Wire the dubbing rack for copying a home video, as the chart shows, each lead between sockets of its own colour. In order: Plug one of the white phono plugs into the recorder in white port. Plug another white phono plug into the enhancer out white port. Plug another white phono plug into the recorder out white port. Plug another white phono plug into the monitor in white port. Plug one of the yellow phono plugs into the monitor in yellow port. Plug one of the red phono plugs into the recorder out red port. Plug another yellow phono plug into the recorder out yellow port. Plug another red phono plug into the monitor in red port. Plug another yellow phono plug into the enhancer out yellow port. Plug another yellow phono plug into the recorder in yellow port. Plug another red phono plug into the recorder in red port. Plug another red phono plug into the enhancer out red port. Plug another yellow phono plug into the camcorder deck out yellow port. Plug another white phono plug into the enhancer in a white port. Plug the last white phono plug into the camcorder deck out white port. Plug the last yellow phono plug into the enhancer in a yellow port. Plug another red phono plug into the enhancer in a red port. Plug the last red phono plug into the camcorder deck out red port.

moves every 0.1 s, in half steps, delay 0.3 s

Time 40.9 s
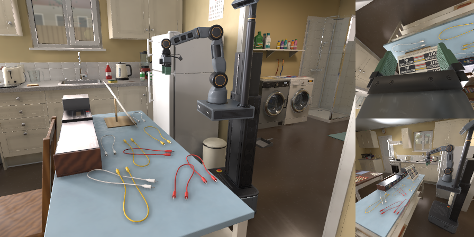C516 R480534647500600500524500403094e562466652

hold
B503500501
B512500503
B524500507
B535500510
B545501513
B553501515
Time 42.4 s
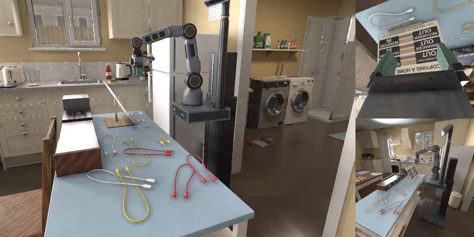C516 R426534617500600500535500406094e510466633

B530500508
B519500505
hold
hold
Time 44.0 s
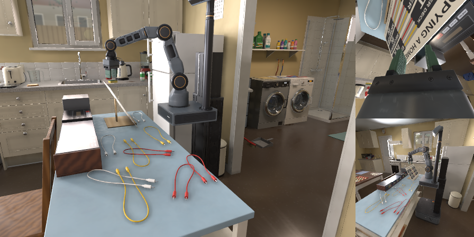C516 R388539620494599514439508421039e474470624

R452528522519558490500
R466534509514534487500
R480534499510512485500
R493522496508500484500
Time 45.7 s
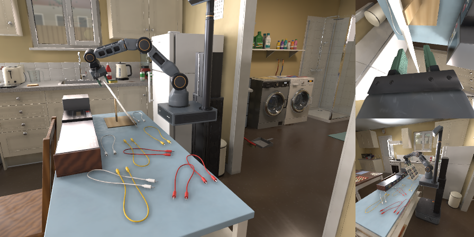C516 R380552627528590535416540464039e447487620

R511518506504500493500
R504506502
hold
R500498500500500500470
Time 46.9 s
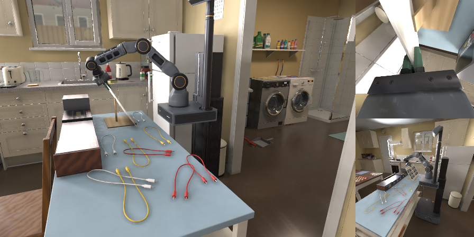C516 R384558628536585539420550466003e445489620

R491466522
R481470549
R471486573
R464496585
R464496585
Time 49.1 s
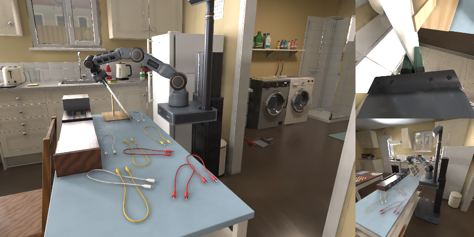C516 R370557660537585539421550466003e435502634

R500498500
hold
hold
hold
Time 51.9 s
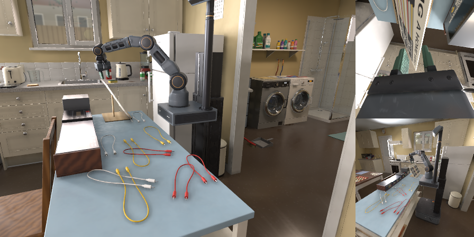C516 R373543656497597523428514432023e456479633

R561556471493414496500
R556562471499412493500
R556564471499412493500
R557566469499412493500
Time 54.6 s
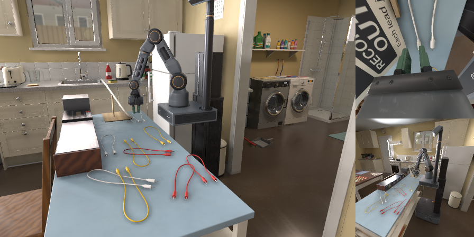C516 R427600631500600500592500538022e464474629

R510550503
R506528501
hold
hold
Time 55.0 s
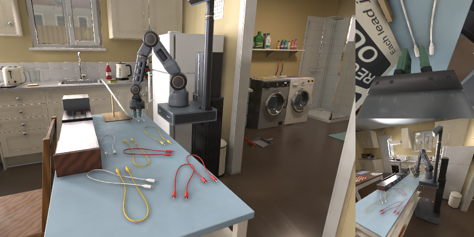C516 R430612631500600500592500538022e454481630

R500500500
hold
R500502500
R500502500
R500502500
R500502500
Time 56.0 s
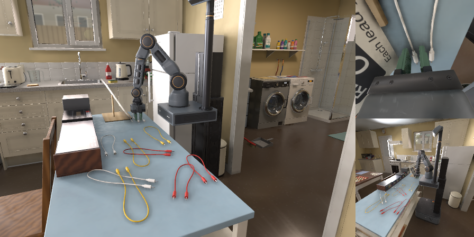C516 R430614631500600500592500538022e452482630

hold
R500502500
R500504500
hold
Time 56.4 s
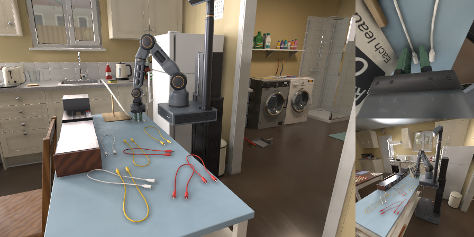C516 R430614631500600500592500538022e452483630

R500502500
R500502500
R500504500
hold
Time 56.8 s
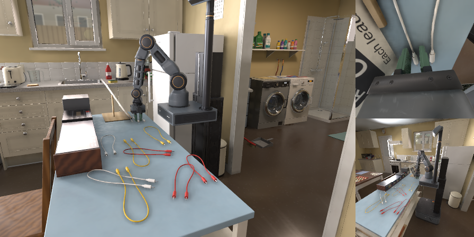C516 R430615631500600500592500538022e451483630

R500502500
R500502500
hold
R500502500
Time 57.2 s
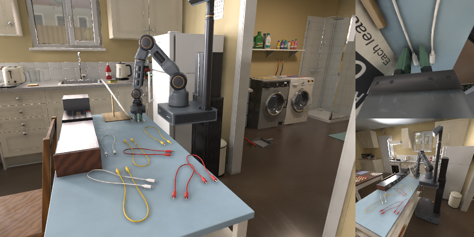C516 R430616631500600500592500538022e451484630

R500504500
hold
R498502499
R500502500
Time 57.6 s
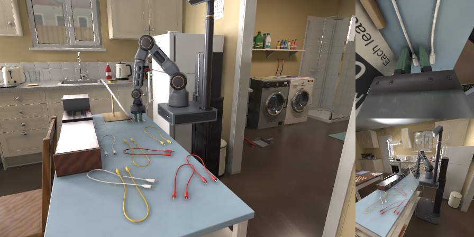C516 R430616631500600500592500538022e450484631

R500504500
R500500500
hold
hold
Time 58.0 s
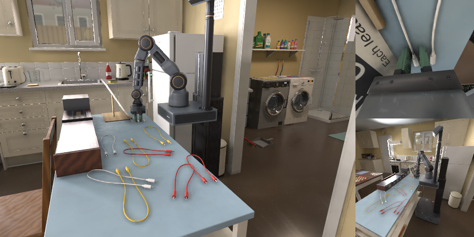C516 R430616631500600500592500538022e450484630

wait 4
R500498500
hold
R501500498
R501502498500500500478
R500502500
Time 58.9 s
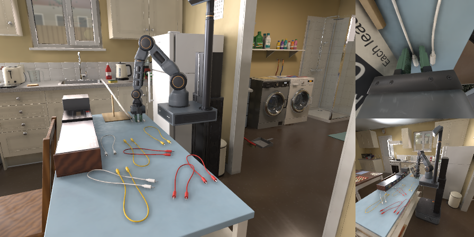C516 R430616631500600500592500538022e450484630

hold
hold
hold
hold
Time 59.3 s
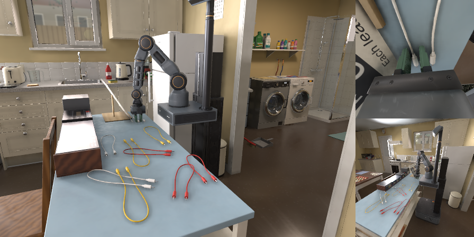C516 R430616631500600500592500538019e450484630

hold
hold
R500472500
R499442497
R499432488500508500500
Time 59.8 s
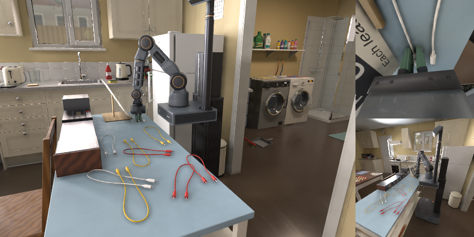C516 R430616631500600500592500538010e450484630

R495436470501518498500
R485452431501540498500
R477472397500562500500
R468482381500574500500
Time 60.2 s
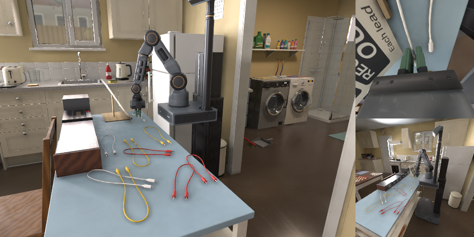C516 R430603628500600500595500532010e463475628

R458488383500574500500
R445494387500574500500
R431500391498574499500
R423504398497574501500
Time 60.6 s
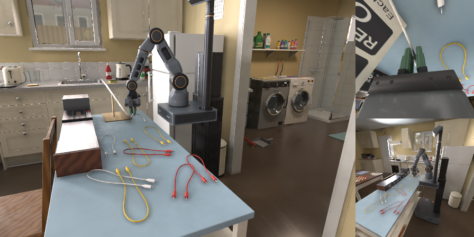C516 R422598602500600502597500475010e464475616

R415508400499574502500
R413510404499572502500
R418508411497568501500
R437506431497552501500
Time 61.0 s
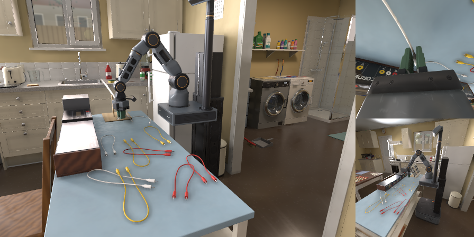C516 R405598579501600502570500428010e456483605

R457506452499534502500
R475504475499520502500
R488502489
R496502498500504500500
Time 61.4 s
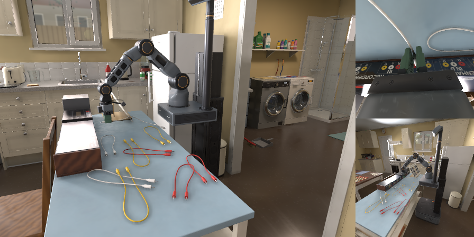C516 R394599567501600501543500410010e449493598

hold
R498500499
hold
R500500500
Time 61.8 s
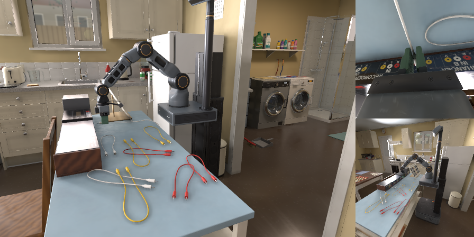C516 R393600565501600501539500408010e448494597

hold
hold
hold
hold
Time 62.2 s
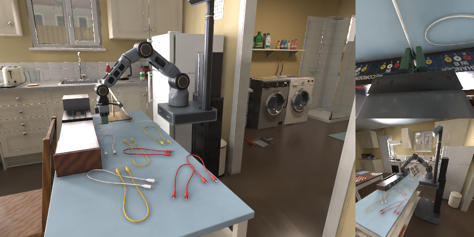C516 R393600565501600501539500408010e448495597

hold
hold
R487500529
R472502557
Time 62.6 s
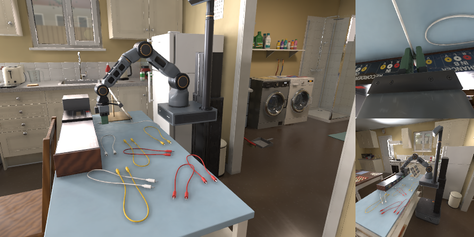C516 R393600565501600501539500408010e448495597

R462502575
R461504579
R464514572
R469524558
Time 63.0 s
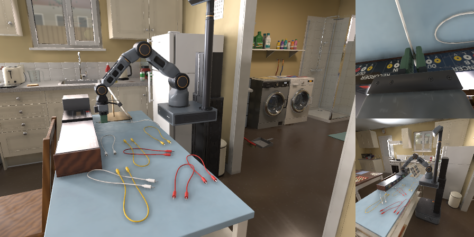C516 R387600575501600500539500408010e445495602

R480530533
R490528511
R497520501
R498508499
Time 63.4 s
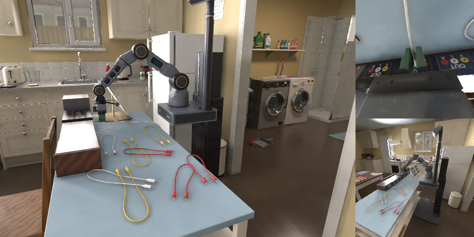C516 R381604588501600500539500408010e440498607

hold
hold
hold
R500500500
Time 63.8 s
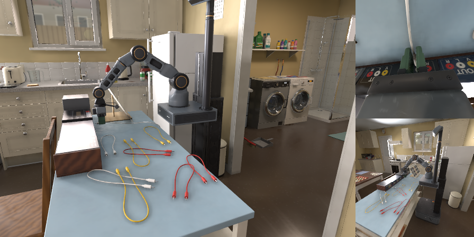C516 R380607588501600501539500408010e439500607

hold
hold
hold
R496500498
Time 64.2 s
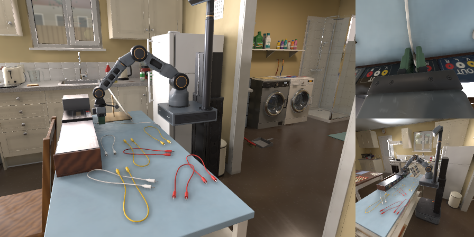C516 R380607588501600501539500408010e439500607

R491500495
R489500494
R491500495
R490498497
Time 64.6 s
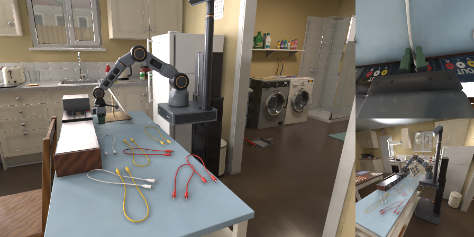C516 R380607587501600501539500408010e439501607

R490500497
R488500496
R488498496
R487498495
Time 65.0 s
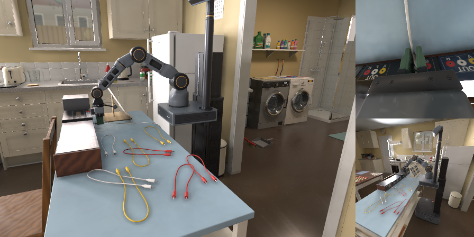C516 R378607586501600501539500408010e438502606

R485498494
R485498494
R483498493
R485498494498500504500
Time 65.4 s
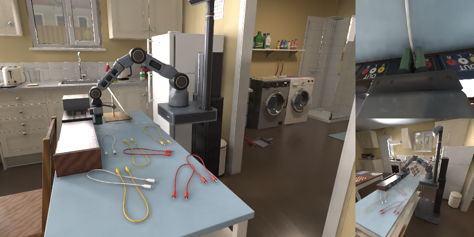C516 R376607586502600501539500408010e437504606

hold
hold
R488498496
R487498495
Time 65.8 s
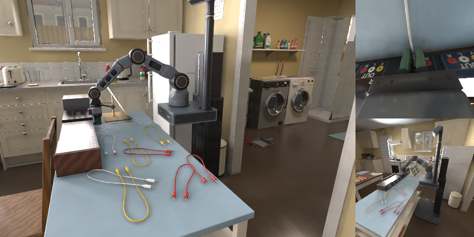C516 R375607585502600501539500408010e437504606

hold
hold
R494498499
R500498500
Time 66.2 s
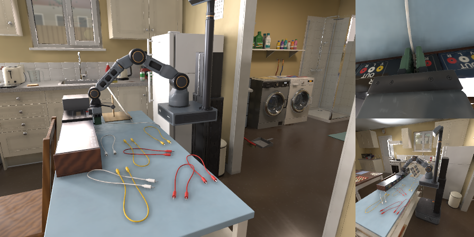C516 R375607585502600501539500408010e436505606

R502498501
hold
hold
hold
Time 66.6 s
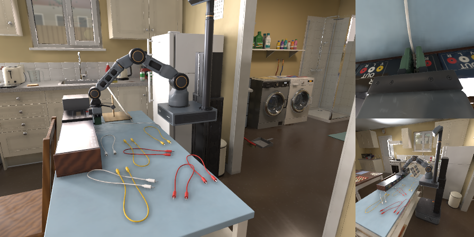C516 R375607585501600500539500408010e437504606

hold
hold
hold
hold
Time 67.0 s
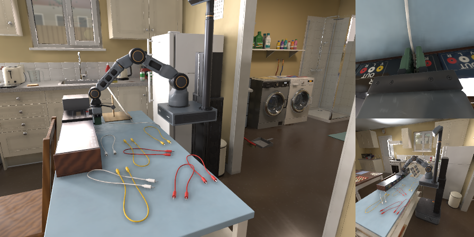C516 R375607585501600500539500408010e437504606

hold
hold
hold
hold
